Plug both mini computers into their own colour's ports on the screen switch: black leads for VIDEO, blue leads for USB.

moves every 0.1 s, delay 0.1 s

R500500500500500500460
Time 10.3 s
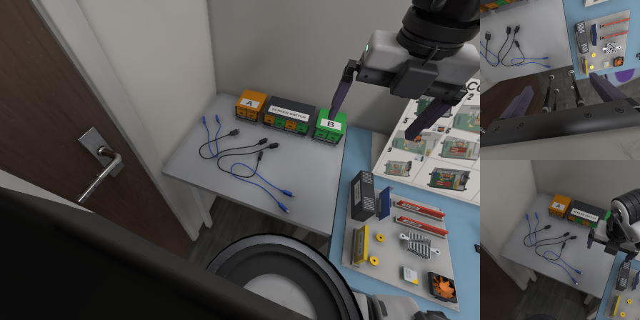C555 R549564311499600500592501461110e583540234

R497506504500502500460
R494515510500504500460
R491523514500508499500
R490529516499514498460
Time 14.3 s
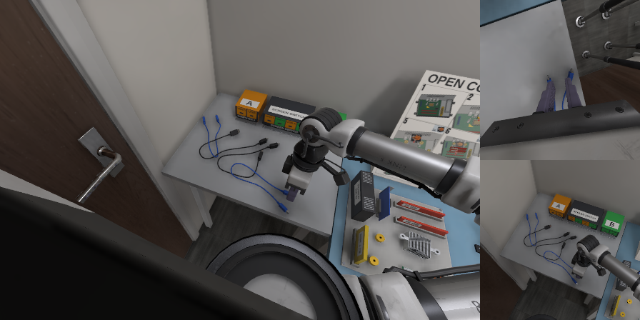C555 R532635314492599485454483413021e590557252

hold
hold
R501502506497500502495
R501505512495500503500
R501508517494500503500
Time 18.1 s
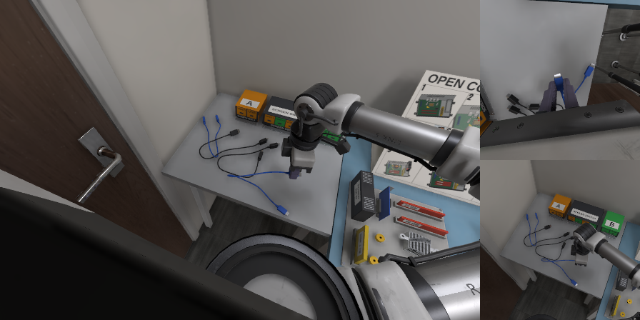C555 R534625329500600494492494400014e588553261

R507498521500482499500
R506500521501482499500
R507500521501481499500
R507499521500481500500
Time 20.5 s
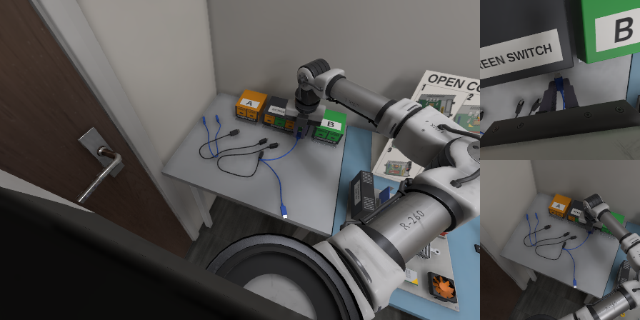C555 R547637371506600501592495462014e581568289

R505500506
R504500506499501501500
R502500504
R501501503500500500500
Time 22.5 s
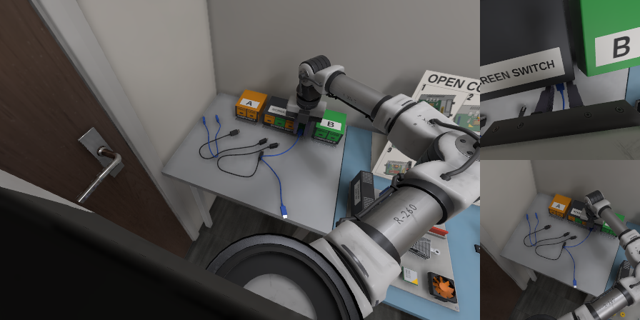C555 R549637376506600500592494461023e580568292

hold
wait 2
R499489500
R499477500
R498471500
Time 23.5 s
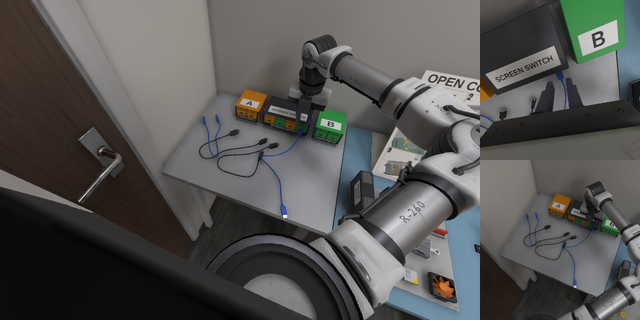C555 R549625376507600500575495435023e579561292

R500501500504554500500
R500500500504554500500
R500500500504554500500
R500500500504554500500
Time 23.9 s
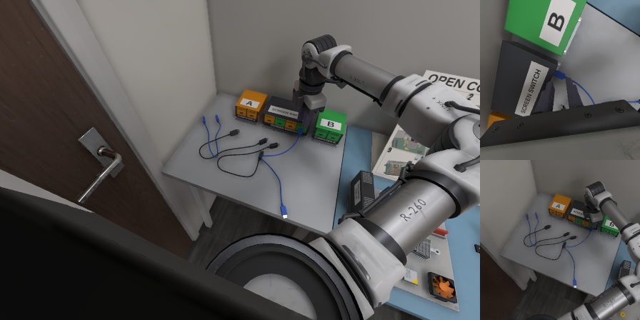C555 R549625376506600499506499400023e578559292

R500500500504553500500
R500500500504553500500
R500500498504551500500
R497500489503535500500
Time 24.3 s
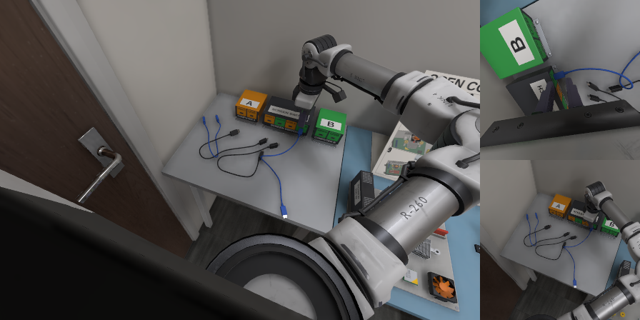C555 R549625375506600499434504425023e578556292

R493500478500518500500
R489500465498512500500e509495481
R486500455498512499500e511494475
R484499449498513499500e510490472
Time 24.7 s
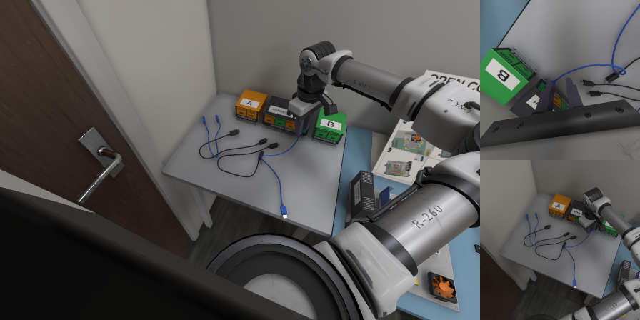C555 R544625362507600497418504443023e581554283

R484499447497514500500e508487471
R484500447497514500500e507488472
R483500447497514500500
R482500447497514501500e509500471
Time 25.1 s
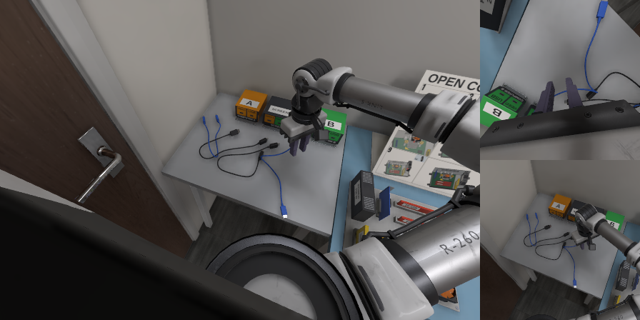C555 R537625339507599492408503461023e584549271

R483500447497515501500e510510472
R483500448497515501500e508507472
R483502448496514501500
R484509451496512501500
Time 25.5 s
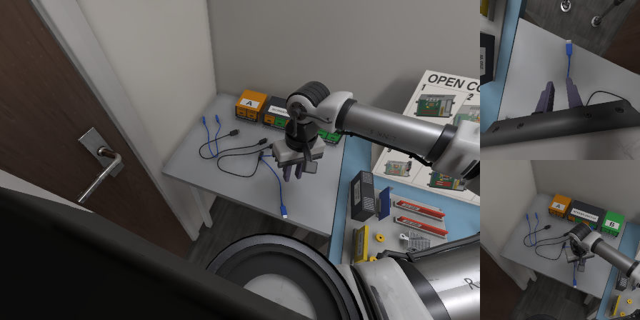C555 R529625317503599487402501481023e587550259

R486516456497510501500
R490520469497507500500
R494519481498504500500
R497512492
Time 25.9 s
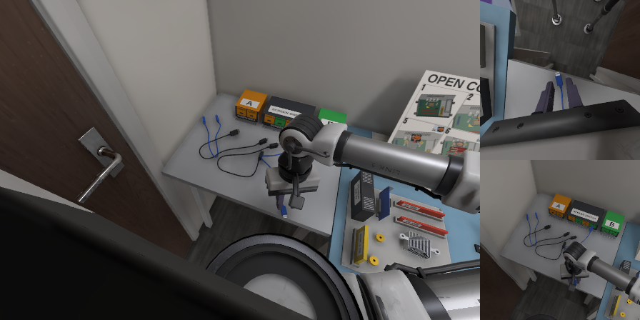C555 R525633303502599483400500492023e588551253

hold
hold
hold
hold
R502506504
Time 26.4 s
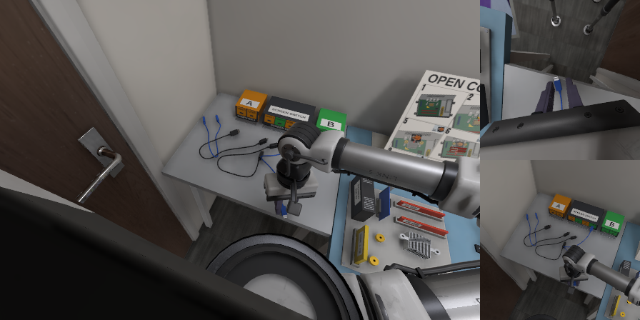C555 R525634303501599483400500492023e588552253

R504512509502499500500
R505518511
R505520509502500501500
R503518506502500500500
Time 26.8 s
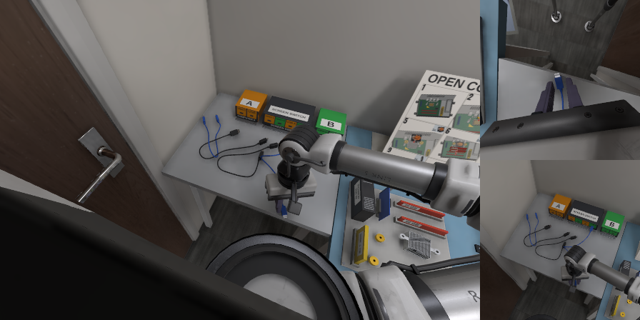C555 R527640306501599485400500492023e589556256

R501513502
R500507500
hold
hold
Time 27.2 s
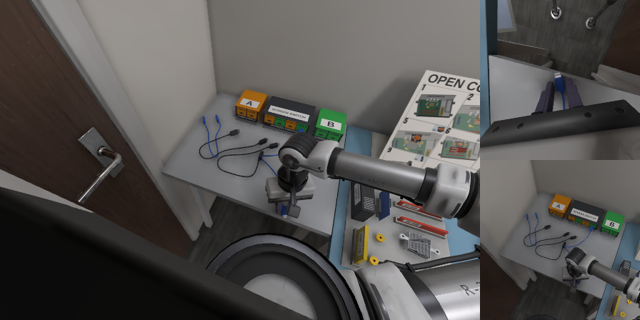C555 R527644307502599486400500492023e589558257

R500500500500500500477
hold
hold
hold
hold
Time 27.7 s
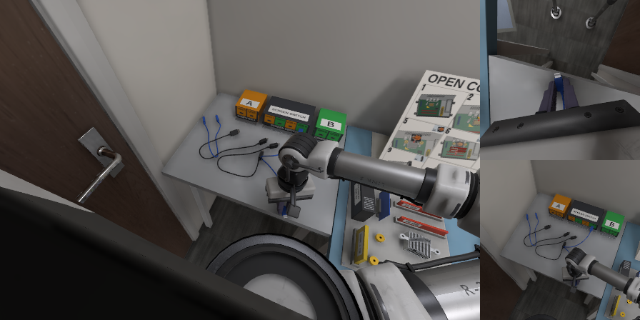C555 R527644307502599486400500492014e589558257

hold
R502489502500496500500
R504477504500492500500
R507466509500488500500
R512461514499485500500
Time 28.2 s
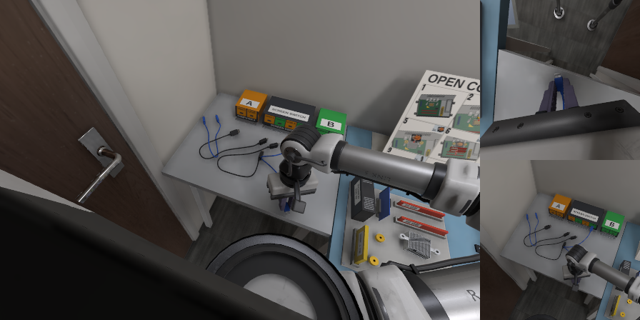C555 R529635309503599487402500481014e588553255

R519466521499483500500e498491496
R524476527499482500500
R524488529500485500500
R521496525500486500500
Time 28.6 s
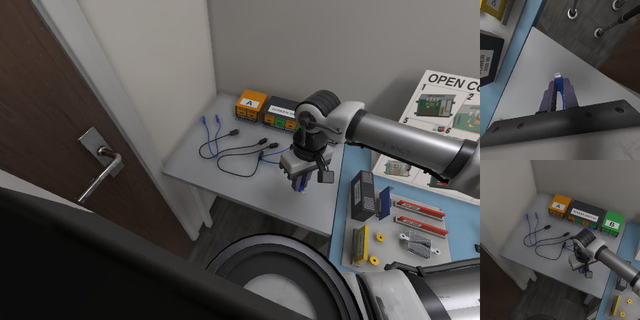C555 R538624319506599487409499458014e588551255

R513499514499474502500
R504500505497461504500
R500500501497454505500
R500500500497453506500
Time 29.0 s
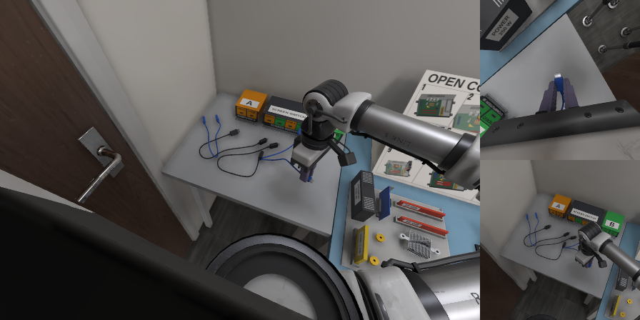C555 R541624323507599487441494419014e589554257

R500500499496453506500
R500501500496453506500
R499501501496453506500
R500500500496453506500
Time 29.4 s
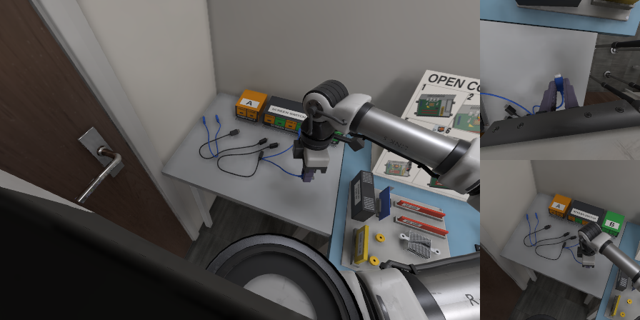C555 R541624323507599487507487401014e590560257

R500499500497453506500
R501500501497455505500
R508500509499468503500
R516500520502483500500e501507503
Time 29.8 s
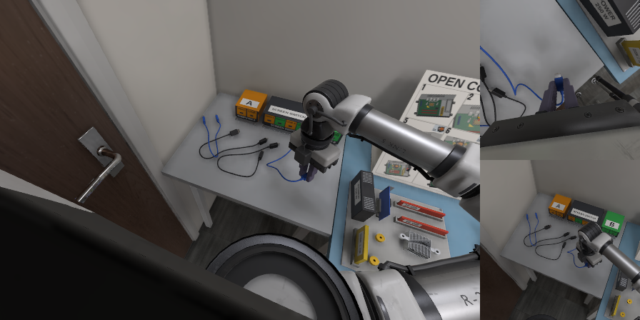C555 R542624324507599488564486424014e591563257

R526499531505487499500e501508503
R532499540507485499500
R536499544508484500500
R537500545508484500500
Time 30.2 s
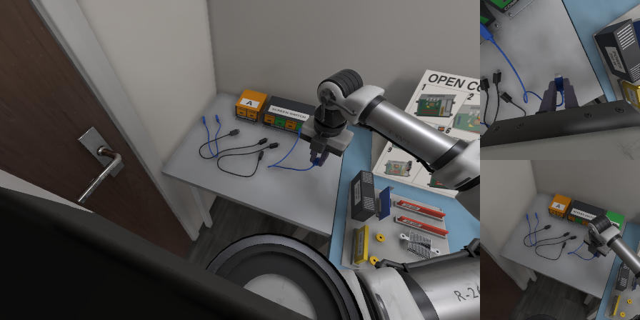C555 R555624340509600499578492438014e591567259

R536499545508484500500
R535501545508484500500
R530513539507487501500
R523526530505490501500
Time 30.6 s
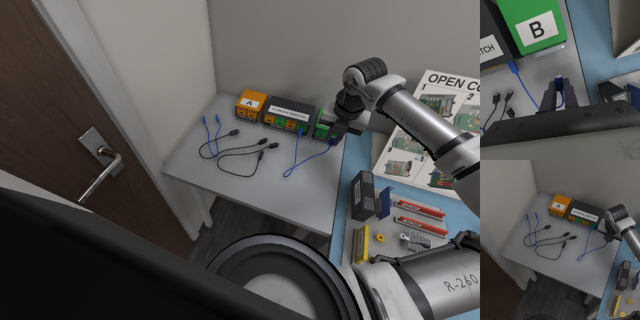C555 R570626358506599511590499456014e590571264

R513530518503495500500
R504526508
R500515502
R500506500501500500500
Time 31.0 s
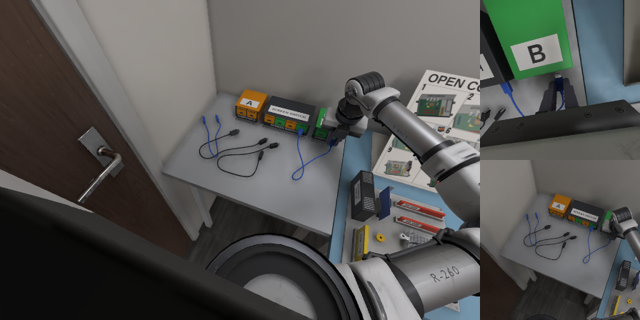C555 R573636362506599514592500460014e590577266

hold
hold
R501499501499500501500
R503499502499499501500
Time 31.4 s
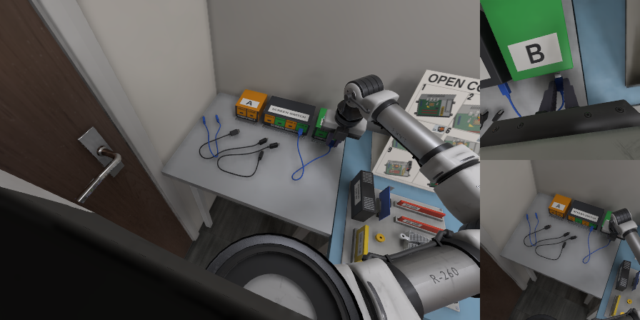C555 R573636362505599514592501461014e590577266

R503500503499499501500
R502500503
R501501503
R501502502
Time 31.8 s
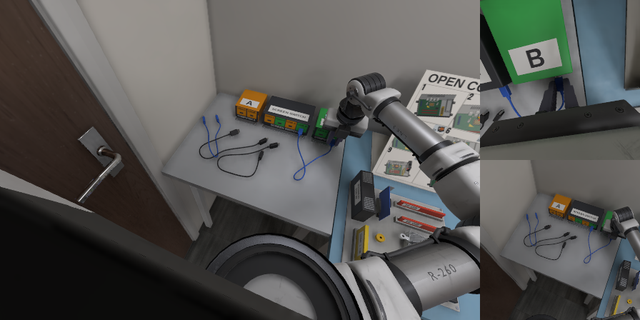C555 R574637364504599513592501461014e590577267

hold
R501501502
R502500505501500500500
R503500507501500499500
R504500509502500498500
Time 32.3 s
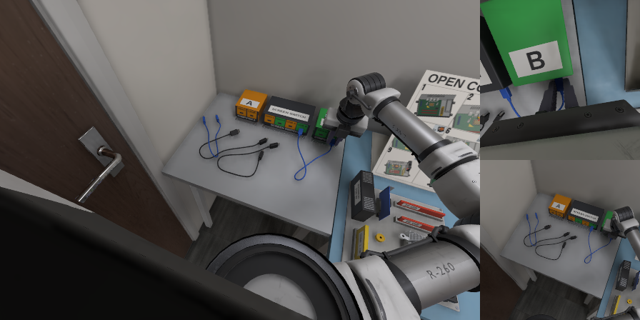C555 R575637365504599513592502462014e590577268

R504500510503500498500
hold
R503500507
hold
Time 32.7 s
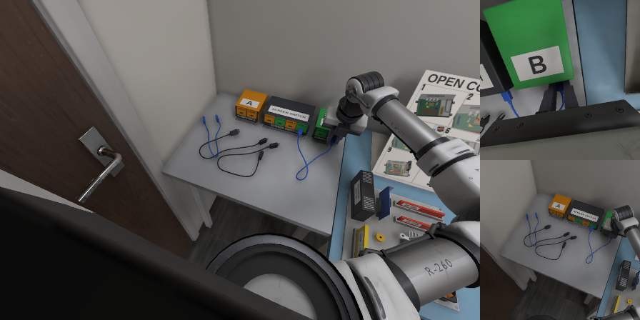C555 R575637366505599513592500462014e590577269

hold
R501500503502501499500
R500500500500501499510
R500500499500500500509
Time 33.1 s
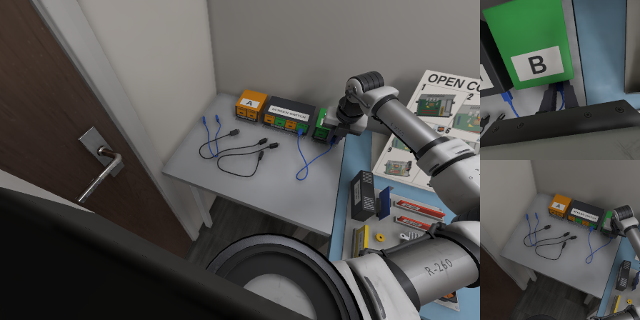C555 R575637365505599513592500461014e589577269

hold
hold
hold
hold
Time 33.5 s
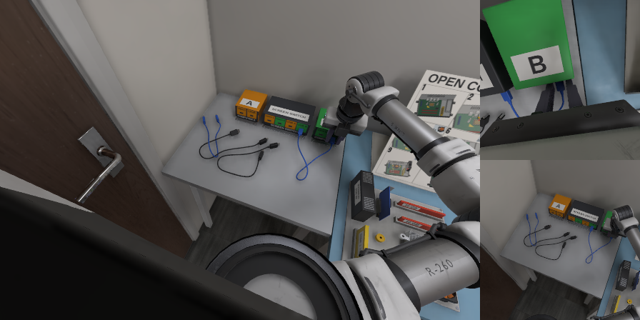C555 R575637365505599513592500462023e590577269

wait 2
R499489498e500499500
R496478497
R483472494498500499500
R469473492497501498496
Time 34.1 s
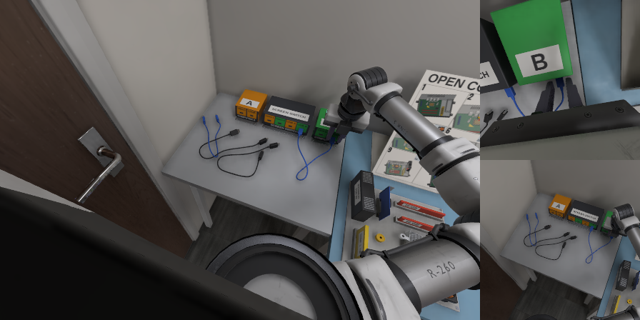C555 R574631364505599513592500461023e589574268

R456483492495501498500
R450494492494501498500
R447500492494500498500
R447500492494500497500
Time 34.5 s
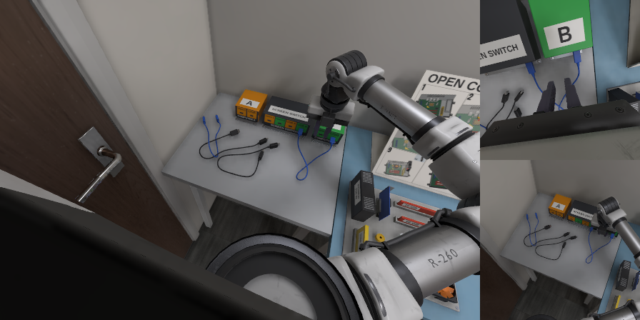C555 R554625361509599505592494461019e587568277

R446500492494501497500
R447502493494501498500
R451510493495501498500
R456517493496501498500
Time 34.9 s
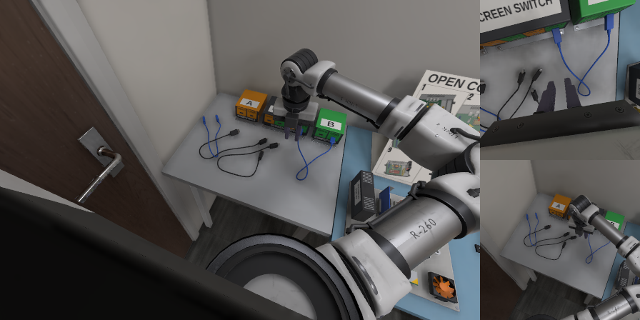C555 R532625358513599497591487461019e580566291

R468520495497501498500
R482519497498500498500
R492512498
hold
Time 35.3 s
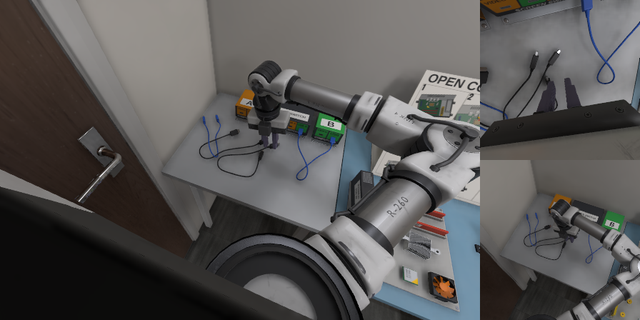C555 R520633356516598493590482461019e576568298

hold
hold
R494503500501501501500
R487505498501501502500
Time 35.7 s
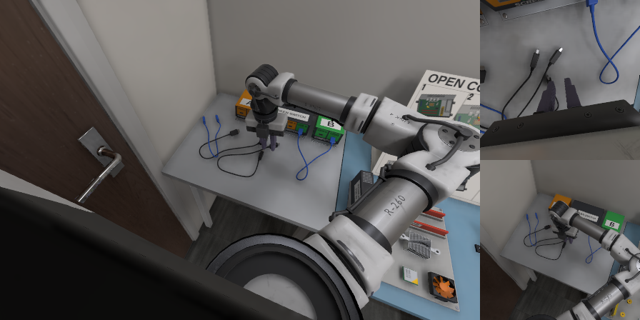C555 R519634356516599493590483460019e576569298

R482507497501501502500
R481509497501502502500
R486510498
R493510498
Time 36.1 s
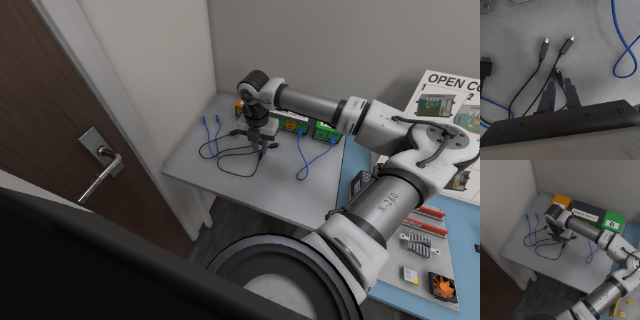C555 R512638355513599494589485458019e574571301

R497509499500500501500
R499508500500500500500
R502506500497500493500e490501512
R504505499494500486500
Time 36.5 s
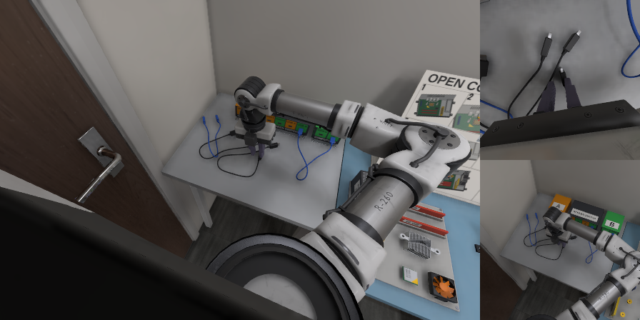C555 R511640355517598492589482458019e572572304

R506506498492500483500e475486526
R508506497493500484500e474476523
R506507498498500495500e493485505
R503508499503500508500
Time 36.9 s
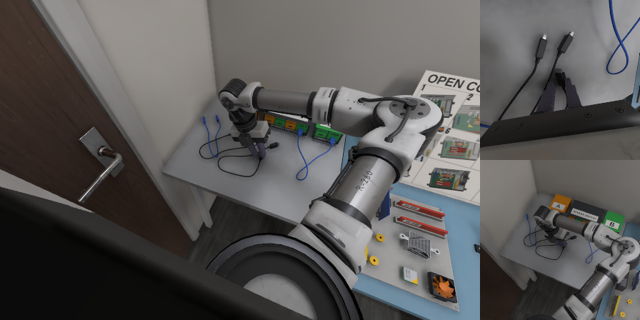C555 R514641354535593484584462460021e565565311

R502508499506500515500
R500508500507500517500
R503504499507500516500
R505503497507500515500
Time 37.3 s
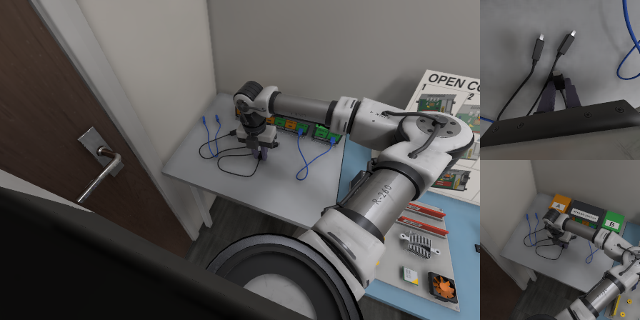C555 R514644353513599493589485458019e575570300

R504502498505500509500
hold
R500500500500500500497
R500500500500500500490
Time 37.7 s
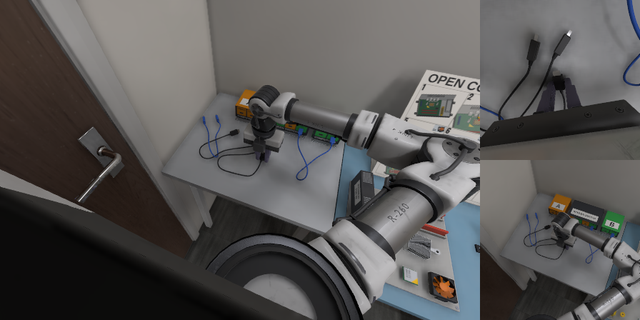C555 R515644353506600498590494457019e579572294

R501500500500500500490
R500500500500500500490
R500500500
hold
hold
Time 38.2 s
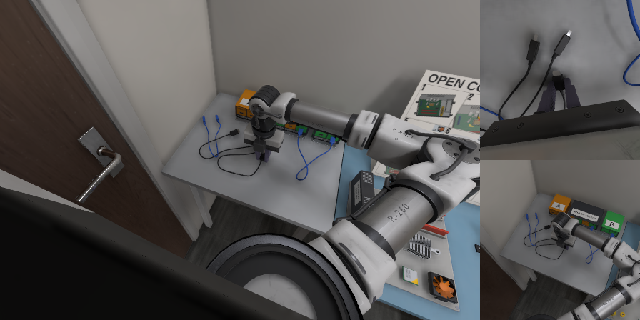C555 R515644353505600498590494457018e579572294

R502490501500500501500
R505479501501500502500
R509468502502500504500
R514462504502499505500
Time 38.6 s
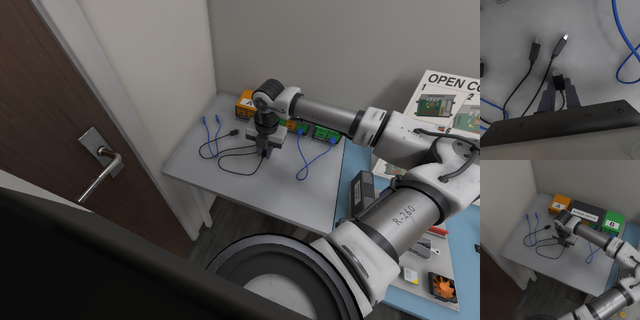C555 R517636353502600500590498457018e581569290

R525465507502499505500
R535473509502499506500
R543485510502500506500
R547495511503500505500
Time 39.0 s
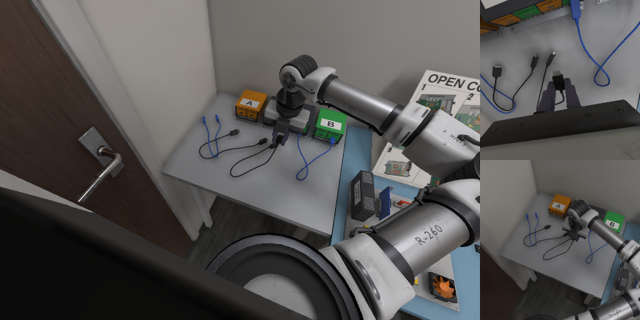C555 R531624357494600503591507459018e585567280

R548499511503499505500
R548499511503499505500
R548500511502500505500
R546504511502500504500
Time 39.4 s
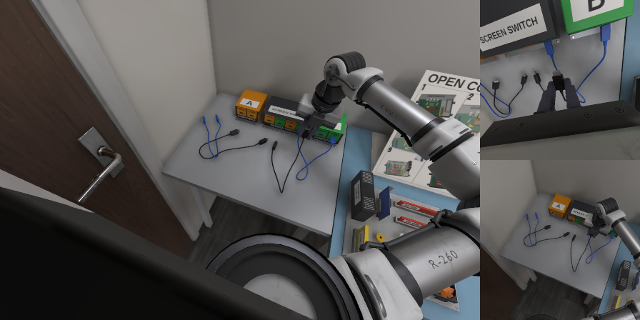C555 R552624361485599507590516460018e589571271

R536517510502500503500
R523529508
R511531505501500501500
R503524503
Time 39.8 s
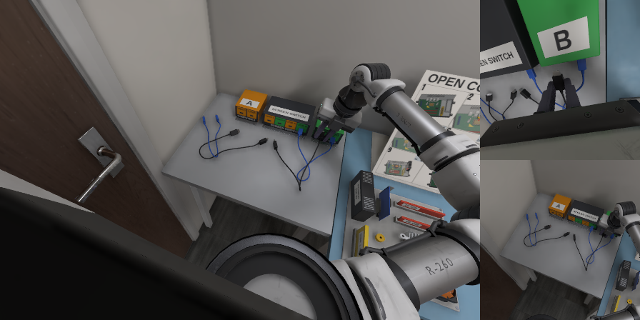C555 R563634364482598509590520460018e589578270

R501513501
R500504500
hold
hold
R501500503499500500500
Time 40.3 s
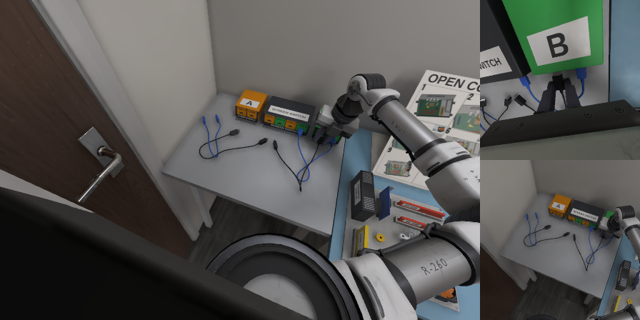C555 R563637365482598509589520460018e589580270

R501500505499499501500
R501501504
R501501502
R501500502
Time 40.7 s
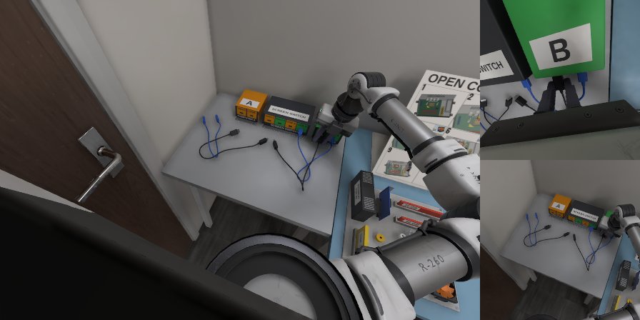C555 R564637366481598508590521461018e589580272

R501500502
R501500504
R502500507501501499500
R503500509502501499500
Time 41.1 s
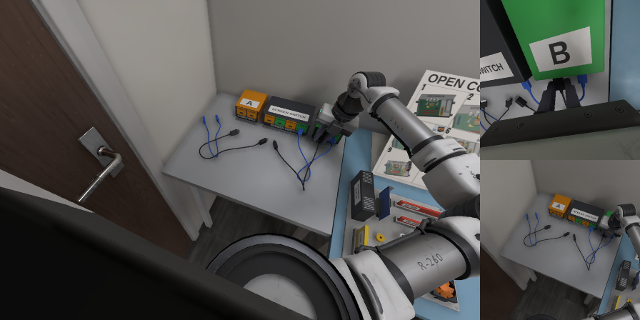C555 R564637367481598508590521461018e588580273

R504500511503500499500
hold
hold
hold
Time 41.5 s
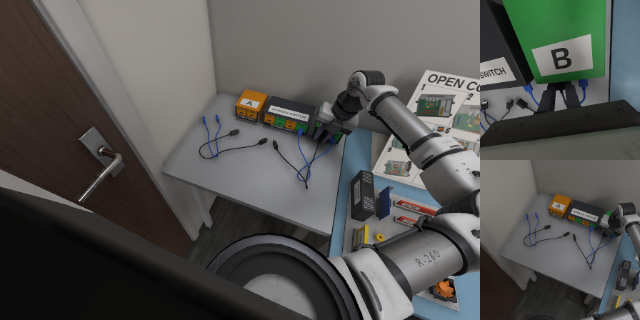C555 R565637368481598508590521461018e588580274

R501500503501501499500
R500500500500501499510
R500500499500501499508
hold
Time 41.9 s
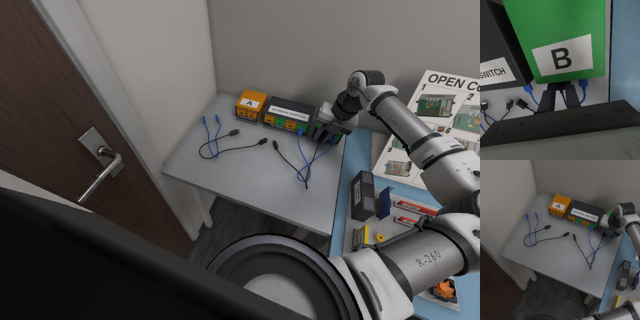C555 R564637368482598508590520461018e588580273

R500500500500500500500
hold
hold
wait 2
R502489499
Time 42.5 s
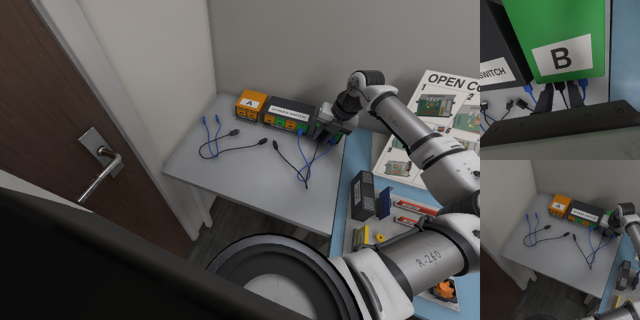C555 R564637368482598508590520461026e588580273

R502477498500499499500
R494471498499494496500
R484473499497489493493
R475483501497486492500
